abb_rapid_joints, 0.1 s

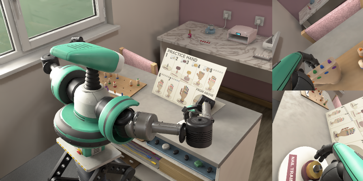R joints 114 67 -118 107 -62 45 135, 479 -205 47, 1 1 -100, 36 93 1, 53, tips 15 12 125, 24 80 126, 7 81 126, -10 41 61, -22 40 56. L joints 83 87 -74 60 97 -55 -17, 478 696 100, -1 2 -100, -98 -22 1, 59, tips 14 -10 124, 24 -83 125, 6 -84 125, -10 -40 66, -21 -39 59. Torso joints 238. Base. Camera -523 -998 1037, 54 66 -52, 75 -65 -5
T_ROB_R: MoveAbsJ [114.0,67.2,-118.3,106.7,-61.5,45.3,135.5], vmax, fine, tool0;
T_ROB_R: g_MoveTo 52.9;
T_ROB_R: Set_thumb [15.3,12.5,124.6];
T_ROB_R: Set_index [24.3,80.1,125.6];
T_ROB_R: Set_middle [6.7,80.7,125.7];
T_ROB_R: Set_ring [-9.8,40.8,61.4];
T_ROB_R: Set_little [-21.7,39.6,55.6];
T_ROB_L: MoveAbsJ [83.1,86.6,-74.2,60.3,97.4,-55.1,-16.8], vmax, fine, tool0;
T_ROB_L: g_MoveTo 58.6;
T_ROB_L: Set_thumb [14.4,-10.0,124.2];
T_ROB_L: Set_index [23.8,-83.4,125.3];
T_ROB_L: Set_middle [6.4,-83.8,125.1];
T_ROB_L: Set_ring [-9.9,-40.2,65.8];
T_ROB_L: Set_little [-21.2,-38.9,59.4];
Set_torso [238.1];
Set_base [0.0,0.0,0.0];

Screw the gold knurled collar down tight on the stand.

T_ROB_R: g_MoveTo 52.6;
T_ROB_R: Set_thumb [15.5,12.8,124.6];
T_ROB_R: Set_index [24.3,80.4,125.6];
T_ROB_R: Set_middle [6.6,80.8,125.6];
T_ROB_R: Set_ring [-9.8,40.4,65.1];
T_ROB_R: Set_little [-20.7,38.6,59.6];
T_ROB_L: g_MoveTo 58.7;
T_ROB_L: Set_thumb [14.6,-10.1,124.2];
T_ROB_L: Set_index [23.6,-83.5,124.9];
T_ROB_L: Set_middle [6.3,-84.3,125.2];
T_ROB_L: Set_ring [-9.9,-40.4,65.7];
T_ROB_L: Set_little [-20.9,-38.9,59.5];
Set_base [0.0,0.2,0.0];
